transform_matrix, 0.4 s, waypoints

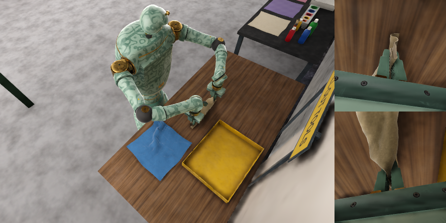R 523 -107 48, -1 0 -100, 100 1 -1, 6. L 521 137 48, -1 -1 -100, 100 0 -1, 6. Base. Camera 831 -649 1106, -39 39 -83, 76 65 -5
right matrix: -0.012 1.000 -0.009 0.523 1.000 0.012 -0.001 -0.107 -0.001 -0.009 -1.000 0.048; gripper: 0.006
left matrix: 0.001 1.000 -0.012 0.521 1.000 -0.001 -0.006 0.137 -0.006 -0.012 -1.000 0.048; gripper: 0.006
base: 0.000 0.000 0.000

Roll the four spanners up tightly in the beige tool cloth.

right matrix: -0.011 1.000 -0.003 0.554 1.000 0.011 0.002 -0.106 0.002 -0.003 -1.000 0.023; gripper: 0.005
left matrix: 0.001 1.000 -0.004 0.552 1.000 -0.001 -0.008 0.137 -0.008 -0.004 -1.000 0.023; gripper: 0.004
